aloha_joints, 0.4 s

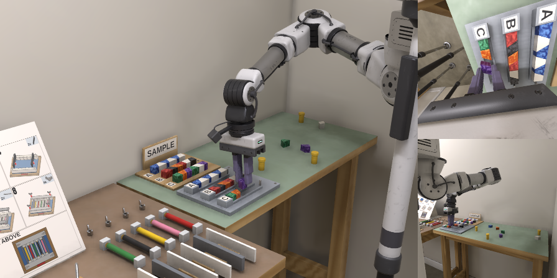R joints 11 102 -104 124 -82 71 5, 481 292 61, -10 -3 -99, 96 25 -10, 19. Torso joints 627. Base. Camera -589 1162 701, 76 -54 -36, -57 -82 1
[0.191, 1.781, -1.814, 2.167, -1.423, 1.245, 0.081, 0.17, 0.627, 0.000, 0.000, 0.000]

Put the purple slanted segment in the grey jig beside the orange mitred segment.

[0.188, 1.762, -1.831, 2.148, -1.420, 1.243, 0.061, 0.12, 0.627, 0.000, 0.000, 0.000]
